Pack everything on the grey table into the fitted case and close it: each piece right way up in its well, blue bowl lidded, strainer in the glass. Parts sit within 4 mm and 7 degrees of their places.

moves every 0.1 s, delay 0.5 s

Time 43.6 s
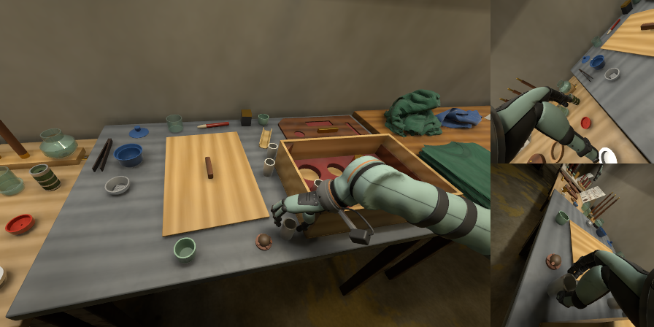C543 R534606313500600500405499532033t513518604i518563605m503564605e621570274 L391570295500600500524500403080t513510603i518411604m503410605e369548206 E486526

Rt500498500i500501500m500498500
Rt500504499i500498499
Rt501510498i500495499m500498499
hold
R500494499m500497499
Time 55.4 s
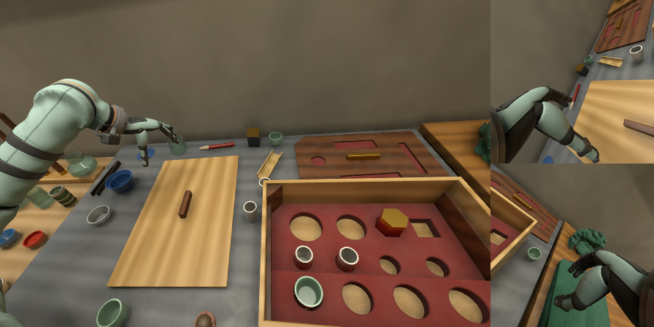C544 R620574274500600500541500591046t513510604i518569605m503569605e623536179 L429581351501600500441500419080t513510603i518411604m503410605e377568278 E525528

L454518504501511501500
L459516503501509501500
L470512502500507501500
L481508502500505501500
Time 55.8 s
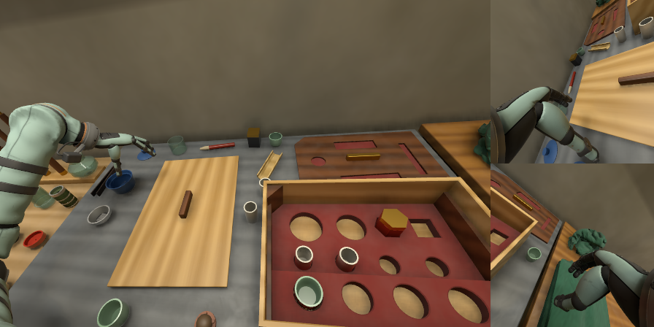C544 R621575275500600500541500591046t513510604i518569605m503569605e623536179 L407590353501600500428501430080t513510603i518411604m503410605e377578274 E525528

L491503501
hold
hold
hold
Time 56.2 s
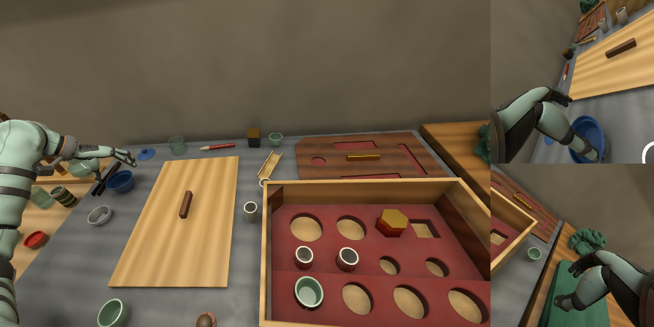C544 R621575275500600500541500591046t513510604i518569605m503569605e623536179 L388599355501600500419501442080t513510603i518411604m503410605e378578275 E525528

hold
hold
L501497498
hold
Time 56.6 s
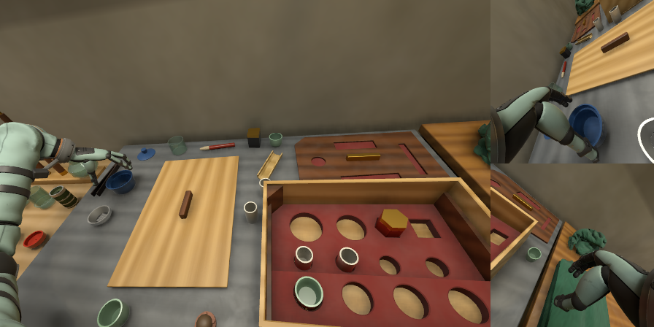C544 R621575275500600500541500591046t513510604i518569605m503569605e623536179 L386599355500600500418500443080t513510603i518411604m503410605e379578276 E525528

hold
L500498499
hold
L500502500
L499511502
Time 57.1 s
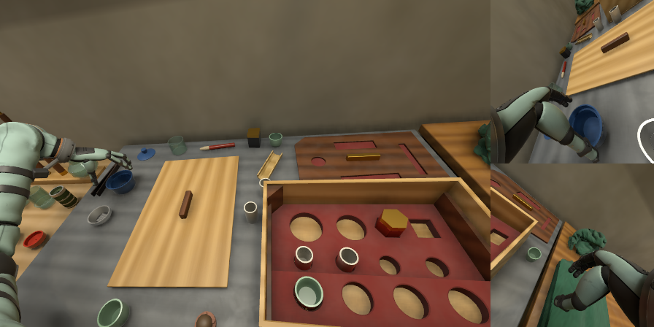C544 R621575275500600500541500591046t513510604i518569605m503569605e623536179 L387599355500600500418500443080t513510603i518411604m503410605e378578276 E525528

L499516502
L500515501
L500510499t500495501i500505501m500505500
hold
L500499499t500496501i500501501m500505500
Lt500494500m500505500
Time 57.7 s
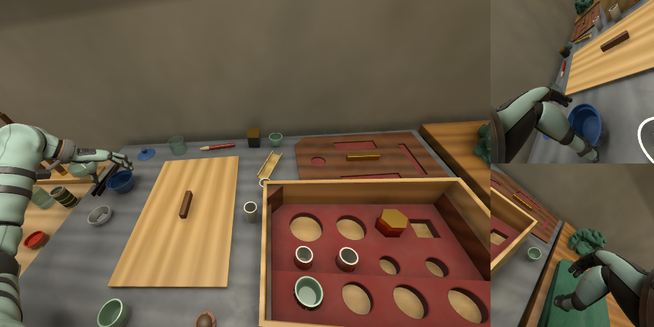C544 R621575275500600500541500591046t513510604i518569605m503569605e623536180 L386603356500600500418500443080t513510603i518411604m503410605e380580277 E525528

Lt500499500m500505500
Lt500499500i500502500m500501500
Lt500494501i500506501m500502500
Lt500487502i500509502m500503500
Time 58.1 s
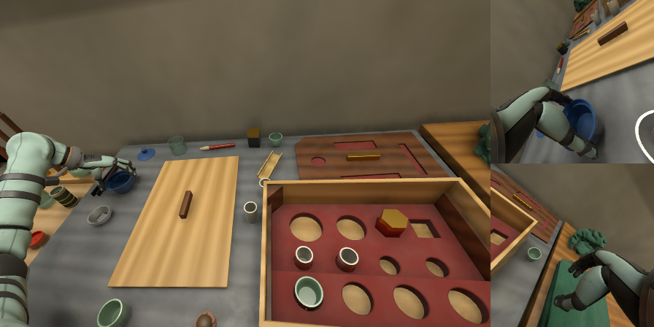C544 R621575274500600500541500591046t513510604i518569605m503569605e623536179 L386607356500600500418500443079t513506604i518414605m504415605e380582277 E525528

Lt500484502i500509502m500505500
hold
L502494498t500485501i499510501m500507500e501500502
L504486497e500497502
L513480494
L525478490
L537480486
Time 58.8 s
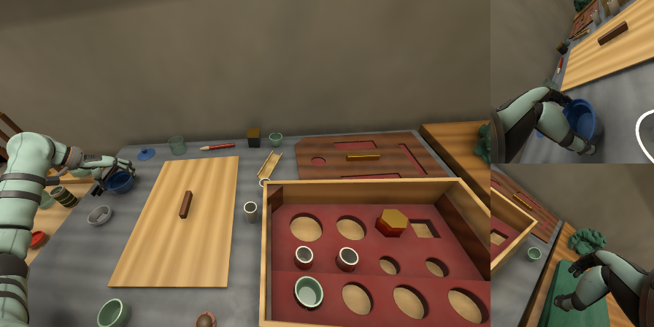C544 R621575274500600500541500591046t513510604i518569605m503569605e623536179 L386607356500600500418500443074t513503605i518416605m503417605e380582277 E525528

L547482482499500500500
L553484480e498502495
L554484480
L554484480
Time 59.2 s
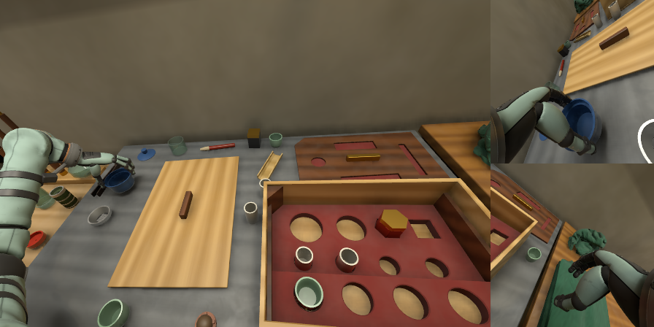C544 R621575275500600500541500591046t513510604i518569605m503569605e624537179 L391602355500600500418500443073t513503604i518417605m503418605e379581275 E525528

L554484479
L554484479e502491511
L554484480e505489517
L554484480e506482521
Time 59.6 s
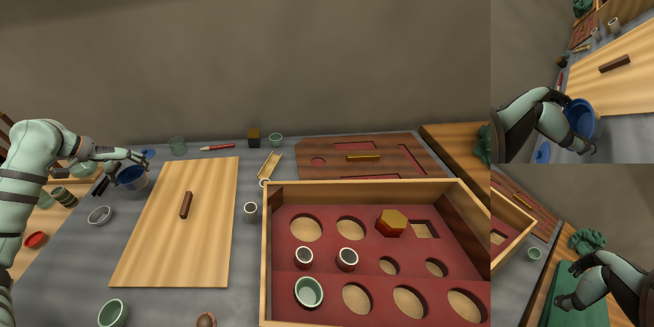C544 R621575275500600500541500591046t513510604i518569605m503569605e623537180 L412594347499600500418499442073t513503604i518417605m503418605e377581272 E525528

L554484480e508477524
L554484480e511473527
L553484480t499485502e514469529
L547485482500500499500e519472530
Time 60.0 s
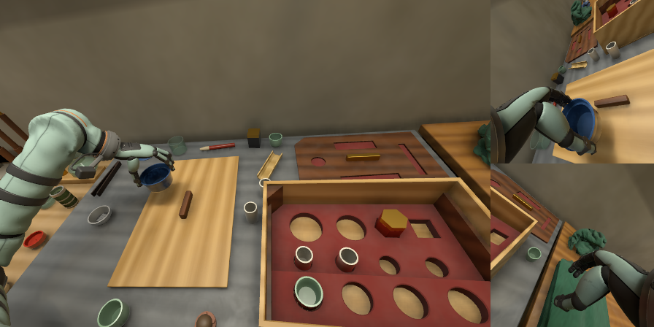C544 R621575275500600500541500591046t513510604i518569605m503569605e623536180 L436588339499600500418499442073t513503604i518417605m503418605e377575276 E525528

L540487484e520479527
L537488486e523487527
L536488487e529495529
L540489486e536501532
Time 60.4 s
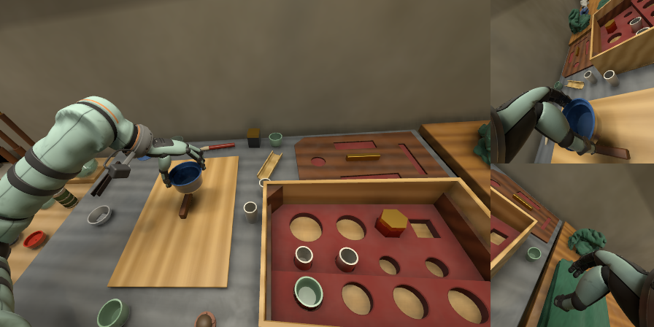C544 R621575275500600500541500591046t513510604i518569605m503569605e623537180 L460582330499600500418499442073t513503604i518417605m503418605e381563287 E525528

L546490483e545503535
L551493481e554504535
L554496480e560503532
L553499480e561503525
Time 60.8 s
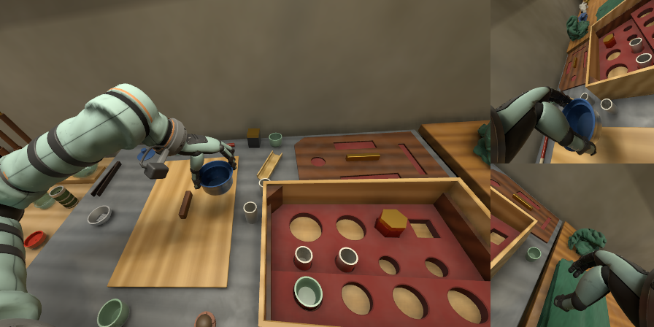C544 R620575274500600500541500591046t513510604i518569605m503569605e623536179 L480576323499600500418499442073t512504605i518417605m503418605e391555299 E525528

L549503481e558504517
L539510484e546509510
L526520489e529518504
L513531494e514528498
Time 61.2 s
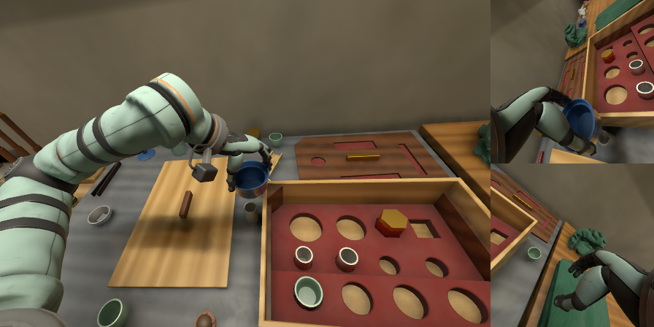C544 R621575274500600500541500591046t513510604i518569605m503569605e623536179 L498574317499600500418499442073t512504605i518417605m503418605e414556314 E525528

L504540498500500500500e502535494
L500539499
L499529499
L499517499
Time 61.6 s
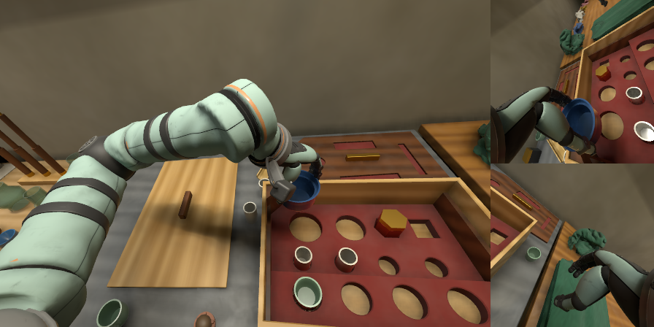C544 R620575274500600500541500591046t513510604i518569605m503569605e622536179 L518578310499600500418500442073t512504605i518417605m503418605e433559320 E525528

hold
hold
hold
hold
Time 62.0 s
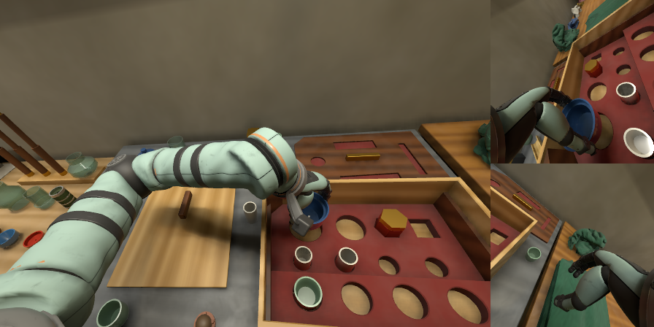C544 R620575274500600500541500591046t513510604i518569605m503569605e623536179 L520595309499600500418499442073t512504605i518417605m503418605e433572317 E525528

hold
L498498500
hold
hold
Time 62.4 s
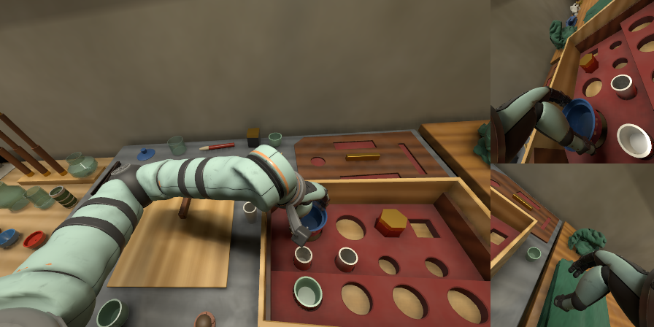C544 R620575274500600500541500591046t513510604i518569605m503569605e623536179 L520598309499600500418499442073t512504605i518417605m503418605e432573316 E525528

hold
L500501499501500500500
L500504499502500500500
L500505499
L499505499t501485501i499508502
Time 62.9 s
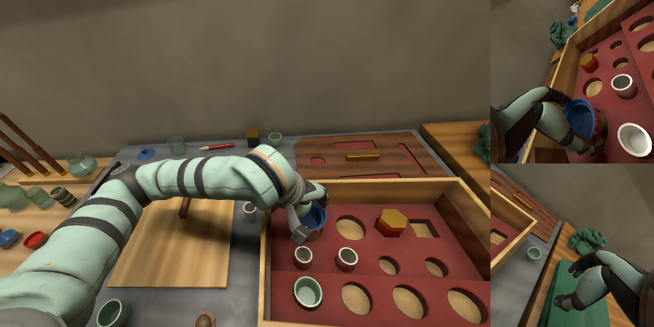C544 R620575274500600500541500591046t513510604i518569605m503569605e623536179 L520598309499600500418499442073t512504605i518417605m503418605e432573316 E525528

L499507499
L499508500
L499508500
L499507499
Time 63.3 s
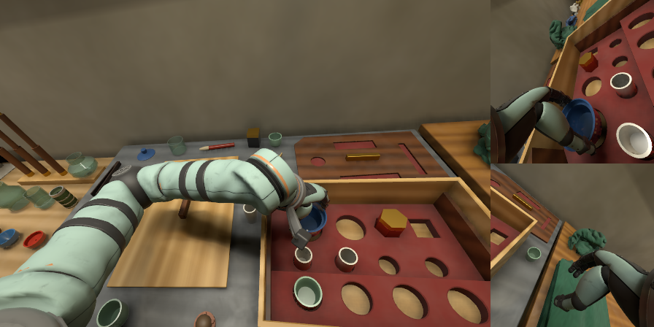C544 R620575274500600500541500591046t513510604i518569605m503569605e623536179 L521600309499600502418500442073t512504605i518417605m503418605e432575316 E525528

L499503499
hold
L499499499
hold
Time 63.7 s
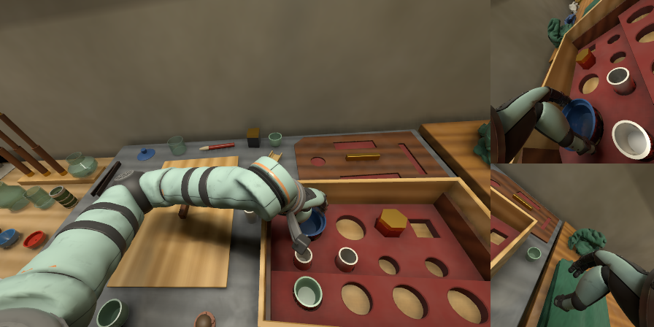C544 R620575274500600500541500591046t513510604i518569605m503569605e623536179 L521604309499600501418500442073t513503605i517416605m503418605e432578315 E525528

Lt500489501i500507501m501505500
Lt500497500i500502500m500502500
Lt500501500i500499500m500499500
Lt500501500i500498500m500499500
Lt500501500i500498500m500498500
Lt500502500i500498500m500497500
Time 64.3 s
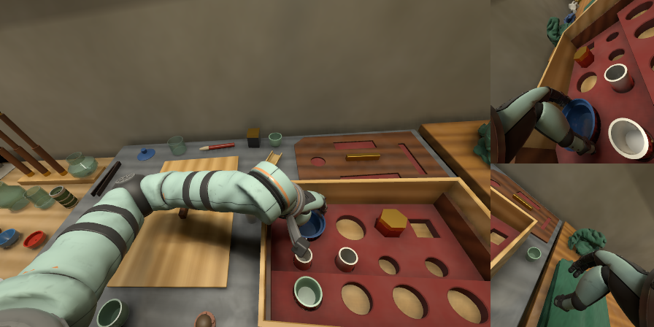C544 R620575274500600500541500591046t513510604i518569605m503569605e623536179 L521605309499600501418500442074t513504604i517416605m503417605e431579314 E525528

Lt500503500i500498499m500496500
hold
Li500499500m500498500
hold
L498497500t500501500i500498499m500498500
L499487500t500502499
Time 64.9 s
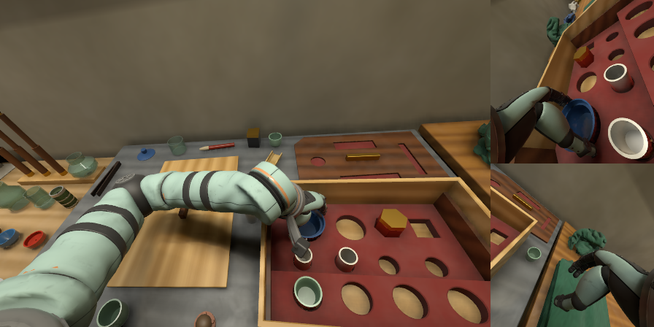C544 R620575274500600500541500591046t513510604i518569605m503569605e623536179 L521605309499600501418500442080t513507604i517412605m503414605e431579314 E525528

L499475499
L498463499i500499500m501500500
L497456501
L490461506499499500500e496474505
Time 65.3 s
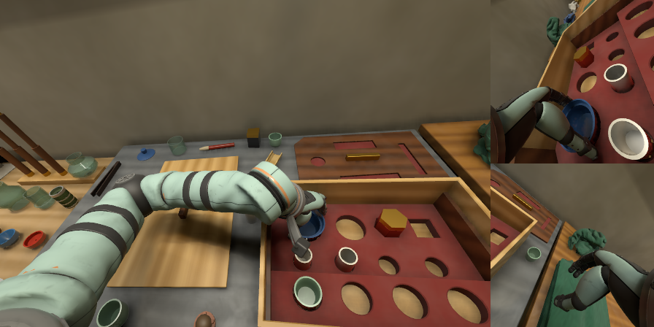C544 R620575274500600500541500591046t513510604i518569605m503569605e623536179 L520605309499600501418500442080t513509604i517412605m503411605e431578315 E525528

L481472511499497500500t500495501i500506501m500503500e485483500
L470483519500494500500t500490502i500511501m500509500e470489495
L459491526500492500500t500487501i500512500m500513500e458493490
L453496530500491500500i500511500m500512500e452496485
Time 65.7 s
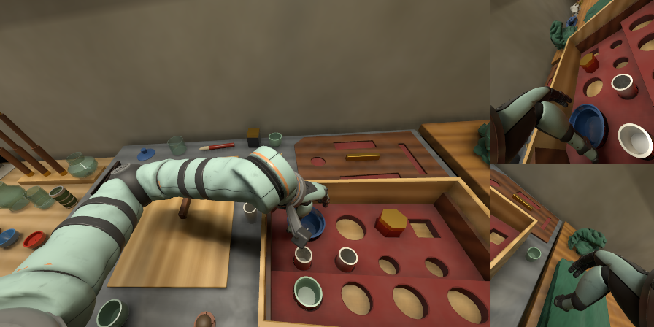C544 R620575274500600500541500591046t513510604i518569605m503569605e623536179 L520593309500600502418501442080t513511603i517411604m503410605e433567318 E525528

L452500532500491500500t500492500i500512500m500512500
L452502532500491500500i500513500m500512500
L452505531500491500500t500497498i500505500m500511500
L452506530500491501500t500493499i500505500m500505500
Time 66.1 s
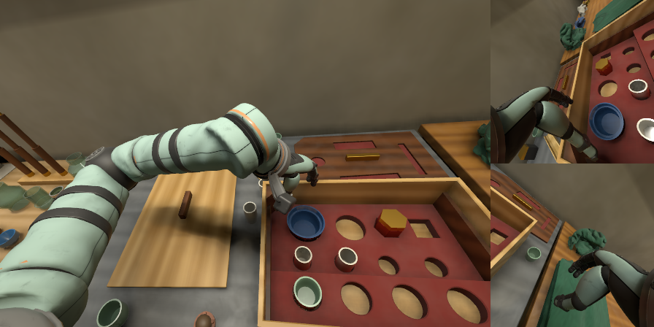C544 R620575275500600500541500591046t513510604i518569605m503569605e623536179 L510583316500600501422500437073t513505604i517420605m504417605e420561316 E525528

L453507531500491501500t500498500i500501500m499500500e469493475
L453507531501491500500t500496500i500505500m500501500e473493475
L452507531501490500500t500498500i500501500m500502500e479489478
L452507531500490500500t500495500e483490481
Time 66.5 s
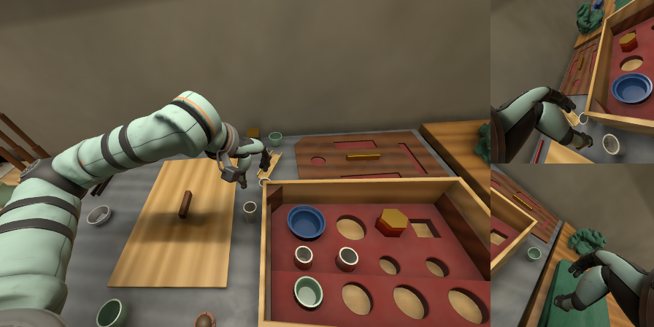C544 R620574274500600500541500591046t513510604i518569605m503569605e623536179 L489583330500600500432501427048t513494605i517435605m504432605e398558305 E525528

L453507531500491501500t500495500e486493484
L452507531500491501500t500497500i500502500e491495488
L452507531500491500500t500493499i500505499m500503499e494500492
L452506530501490500500t500499500i500501500m500501500e496505495
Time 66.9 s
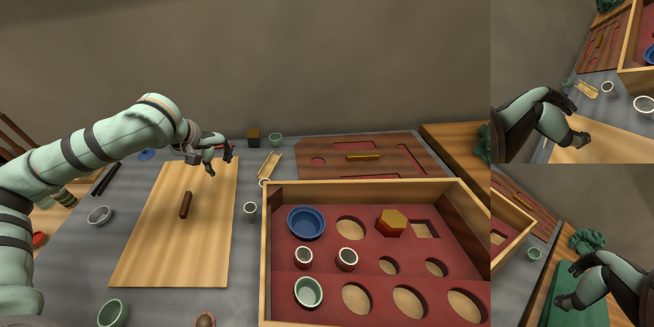C544 R621575275500600500541500591046t513510604i518569605m503569605e623536179 L468587345500600501442500418040t513490604i517438605m503436605e386553294 E525528

L453508530501490501500i500498500
L452506531501491501500t500501501
L453507530500491500500
L454508529500491500500
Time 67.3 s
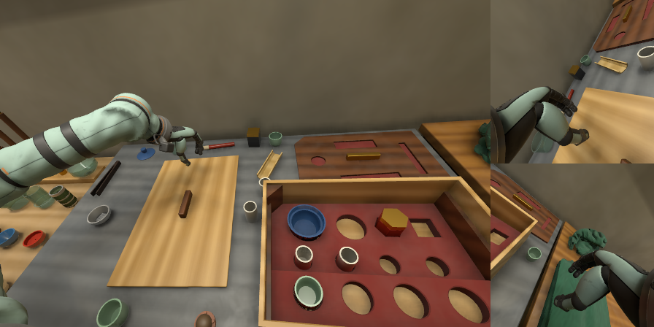C543 R621575275500600500541500591046t513510604i518569605m503569605e623537179 L447591359500600500454500411034t513485604i517439605m503437605e381550288 E525528

L454509530501491501500
L454511530501491501500
L456511530500491501500
L460512527500491501500
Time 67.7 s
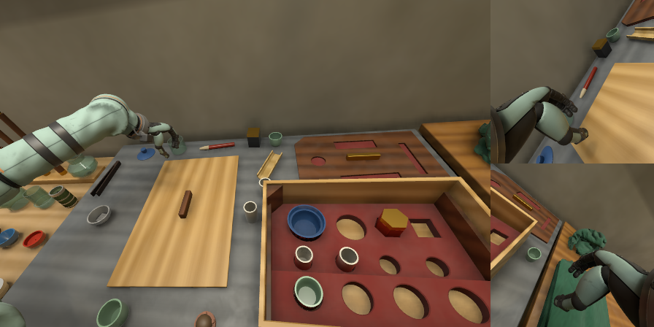C544 R620574274500600500541500591046t513510604i518569605m503569605e623536179 L425594373500600500467500406032t513484605i517439605m503438605e381553287 E525528

L466511523501492501500
L475508518501495501500
L484506512500497501500
L494503506500498501500
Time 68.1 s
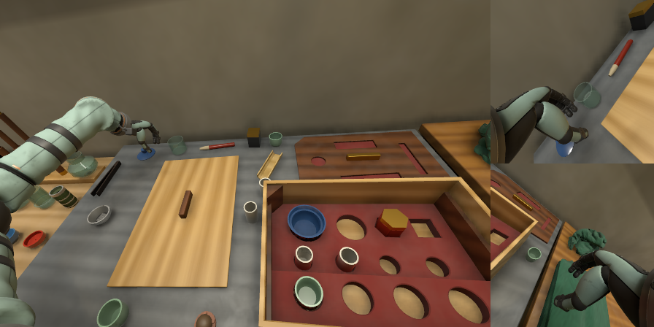C544 R621574274500600500541500591046t513510604i518569605m503569605e623536179 L404598387500600500480500402032t513483605i517438605m503438605e386561293 E525528

hold
hold
hold
hold
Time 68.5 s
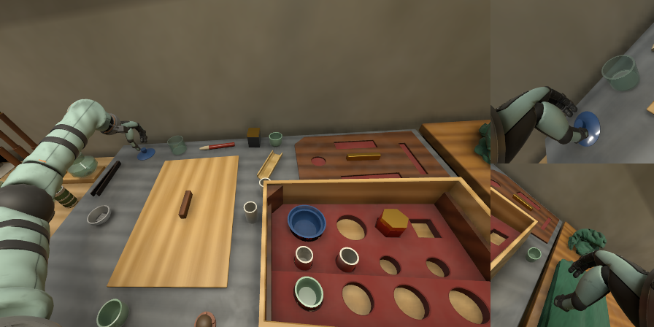C544 R620574274500600500541500591046t513510604i518569605m503569605e623536179 L389603397500600499490499400032t513483605i517438605m503438605e395564302 E525528

hold
L502498498
L503498498
hold
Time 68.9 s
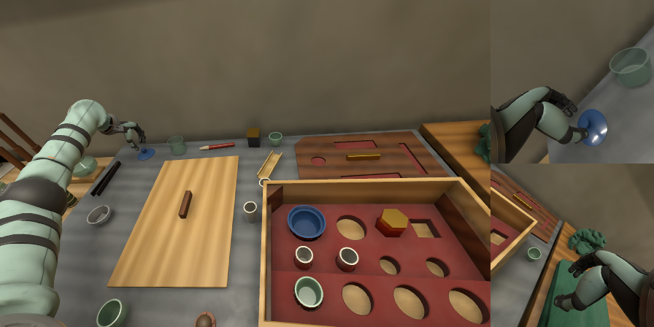C544 R620574274500600500541500591046t513510604i518569605m503569605e623536179 L388604397500600499491499400032t513483605i517438605m503438605e396564302 E525528

L501498498
hold
hold
L499506499501500500500t500496499i500503500m500503500
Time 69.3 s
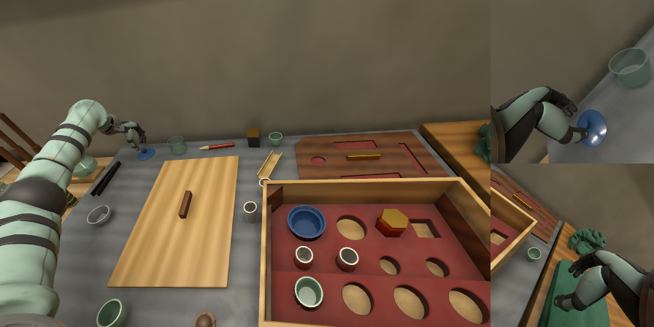C544 R620574274500600500541500591046t513510604i518569605m503569605e623536179 L389604397500600499491499400032t513483605i517438605m503438605e396564302 E525528

L498514500t500495499i500502500m500501500
L498516500t500491498i500504499m500502499
L499512499t500496500i500504500m500504500
L501506498
Lt500499501i500503501m500504501
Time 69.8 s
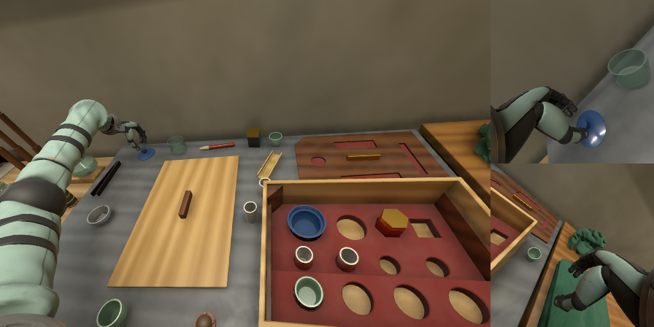C544 R620574274500600500541500591046t513510604i518569605m503569605e623536179 L389605397500600500491500400031t513483605i517439605m503439605e396564302 E525528

L500498498t500498500i500504500m500504500
Lt500497500i500505500m500505500
Lt500496500i500506500m500505500
Lt499500500i500501500m500501500
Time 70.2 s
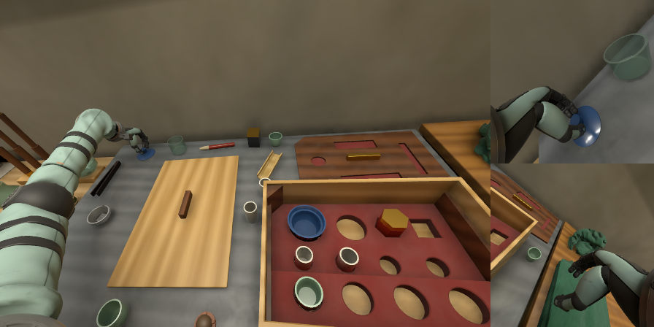C544 R620574274500600500541500591046t513510604i518569605m503569605e623536179 L389611398500600500491500400021t513476604i517443605m504443605e397567302 E525528

Lt500495499i500503499m500501499
Lt501489496i500506497m500502498
L500498498500500499500t501486495i500508497m500504498
L501497498t501492497i500505498m500502499
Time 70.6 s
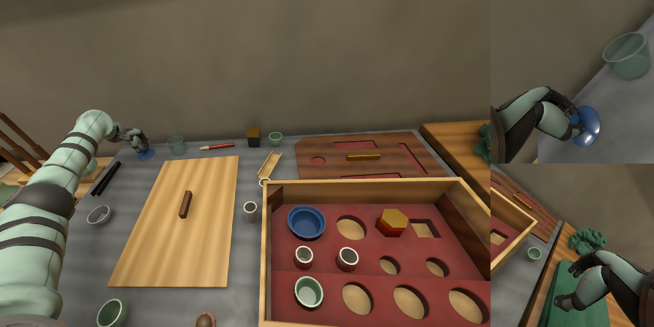C544 R620574274500600500541500591046t513510604i518569605m503569605e623536179 L389611398500600500491500400015t513475605i517447606m503447606e397567302 E525528

L502489497t500493498m500503499
L505480495
L514475489500502500500
L523472482500504500500
L532472477500505500500t501490497i500506498
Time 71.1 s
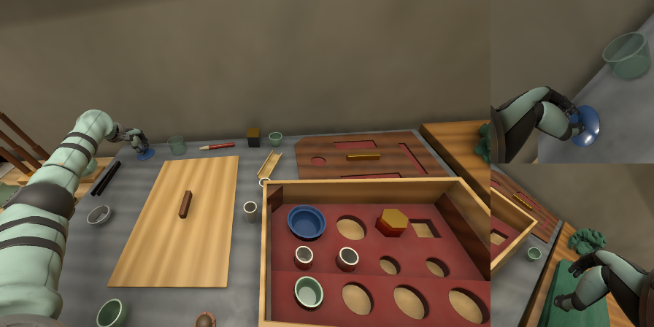C544 R620574274500600500541500591046t513510604i518569605m503569605e623536179 L389611398500600500491500400013t513473604i518448605m503447605e397567302 E525528

L538474473500506500500t501489497m501504499
L543478469500507499500t501488497i499507498
L546483467499507499500
L547486466499507499500i499508498m500505498
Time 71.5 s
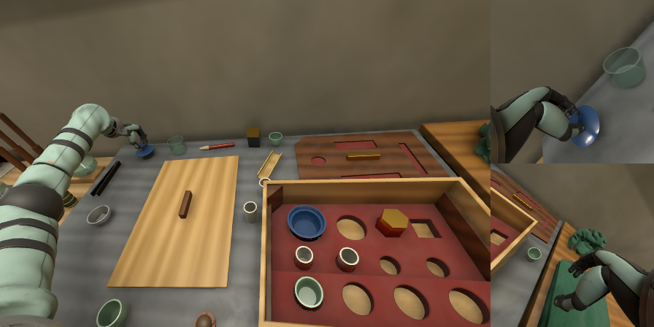C544 R620574274500600500541500591046t513510604i518569605m503569605e623536179 L393603395500600500489500401014t513474604i518448605m503447605e390563297 E525528

L547488466499508499500
L548489466499508499500
L548489467499508499500
L547489466499508499500
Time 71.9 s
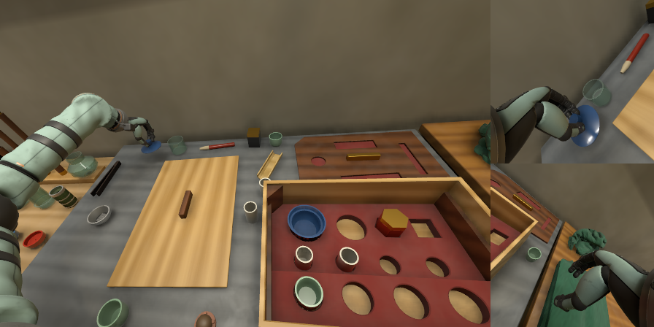C544 R621574274500600500541500591046t513510604i518569605m503569605e623536179 L411594383499600501480501402013t513473604i518448605m504447605e382555289 E525528

L547488466499507499500
L547489466499507499500
L548489467500508499500
L548489467500508499500
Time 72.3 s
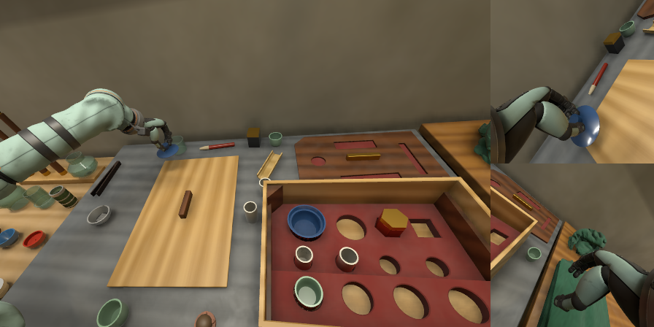C544 R621574274500600500541500591046t513510604i518569605m503569605e623536179 L432589369499600501469501405013t513474604i517448605m504447605e381548287 E525528

L548489467499508499500
L548489467499508499500
L548489467500508499500
L548489466500508500500e536515530
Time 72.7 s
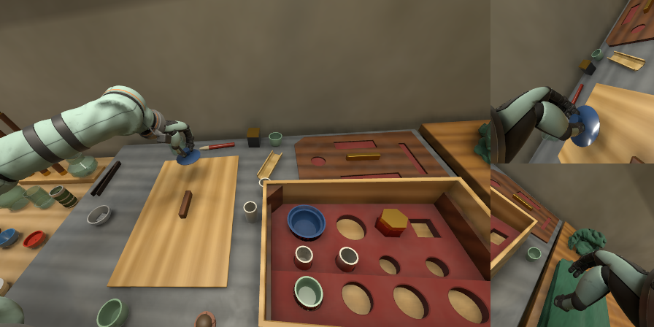C544 R620574274500600500541500591046t513510604i518569605m503569605e623536179 L453585354499600501459500409013t513474604i517448605m504447605e383547291 E525528

L547490466500507500500
L547493467500507499500
L547496467499508499500
L548498467499508500500
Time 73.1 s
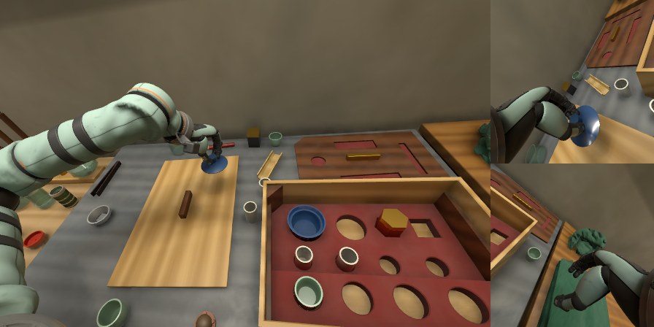C544 R620574274500600500541500591046t513510604i518569605m503569605e623536179 L475581340500600500448500414013t513474604i517448605m504447605e393552301 E525528

L546500468500507500500e553506518
L541506471500506499500
L533514476500506499500
L521526483
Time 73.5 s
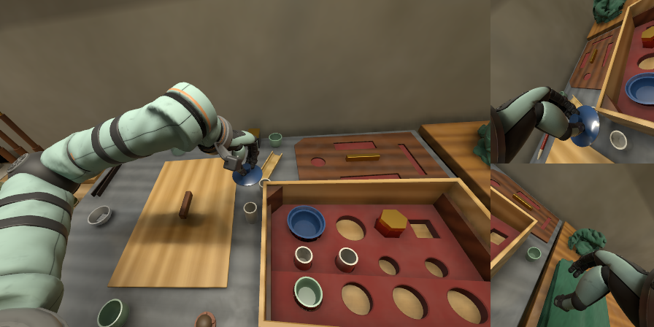C544 R621575275500600500541500591046t513510604i518569605m503569605e623536179 L496579326500600501439500420013t513474604i517448605m504447605e413555314 E525528

L511534491500502499500
L504530496
L500522498
L499510499t502490497i500506498m500504499
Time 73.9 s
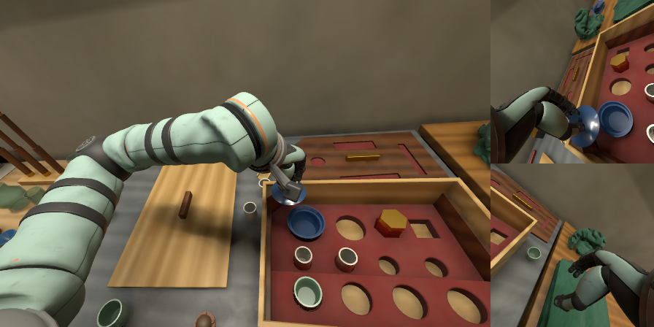C544 R620575274500600500541500591046t513510604i518569605m503569605e623536179 L517582311499600501431500428013t513474604i517448605m504447605e433558320 E525528

L499502499t501492498i500505498m500503499
hold
hold
hold
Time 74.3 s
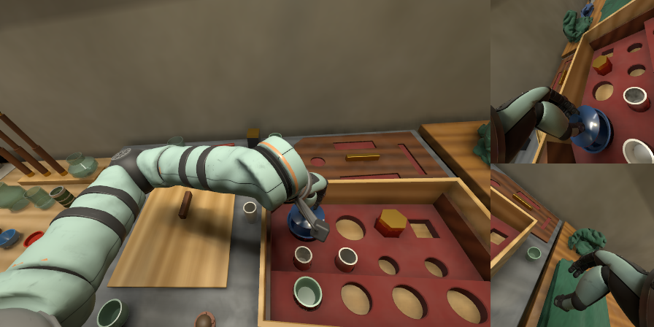C544 R620575274500600500541500591046t513510604i518569605m503569605e623536179 L521595309500600501429500429013t513474604i517448605m504447605e436568318 E525528

hold
L498498500
L496498500e498505499
hold
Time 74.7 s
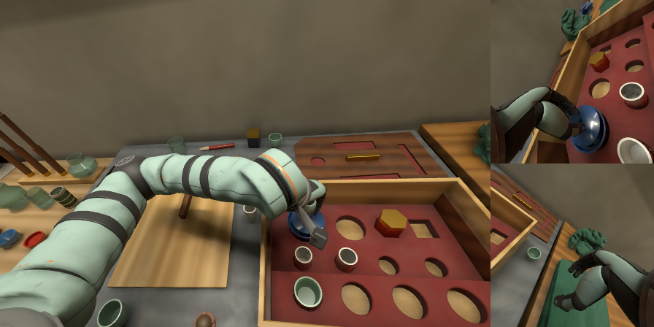C544 R620575274500600500541500591046t513510604i518569605m503569605e623536179 L521597309500600501429500429013t513474604i518448605m503447605e436569318 E525528

hold
hold
L500501500499500500500
L500505501
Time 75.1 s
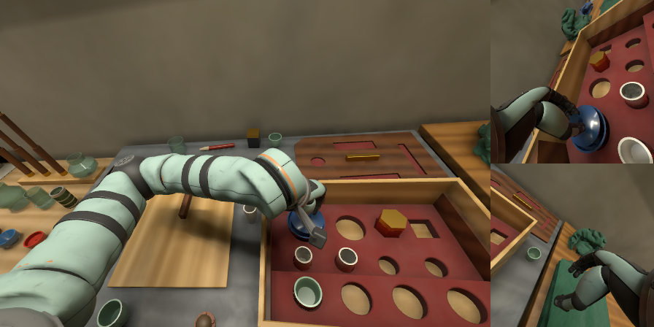C544 R620575274500600500541500591046t513510604i518569605m503569605e623536179 L520596309500600501429501429013t513474604i518448605m503447605e435570318 E525528

L500506501
L499506500
L499507499
L499506499
L499503499
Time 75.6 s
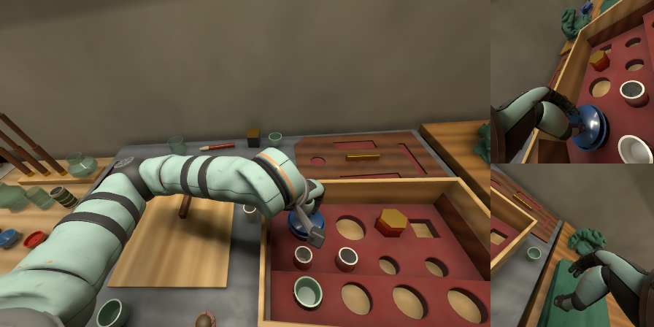C544 R620575274500600500541500591046t513510604i518569605m503569605e623536179 L520597309500600500429500429013t513474604i518448605m503447605e435571317 E525528

hold
hold
Lt500494498i500504499m500502499
Lt500498500i500501500m500501500
